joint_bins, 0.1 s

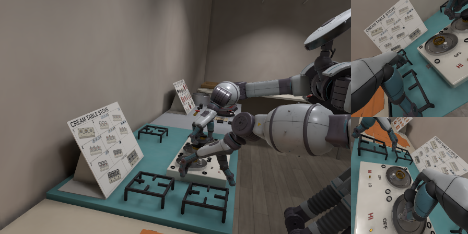R joints 103 30 -85 116 53 -63 40, 630 120 105, 1 1 -100, 65 76 1, 25, tips 24 27 133, 25 90 135, 9 56 79. L joints 119 95 -107 129 54 -47 44, 555 437 85, 0 0 -100, -100 8 0, 119, tips 21 31 142, 30 -147 142, 6 -147 144. Torso joints 422. Base. Camera 480 1355 532, 22 -95 -24, -97 -24 8

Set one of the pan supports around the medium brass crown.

128 117 128 119 127 128 129 23 127 128 129 128 128 128 128 128 128 128 131 127 125 128 130 127 255 128 128 128 128 128 128 128 128 128 128 128 128 128
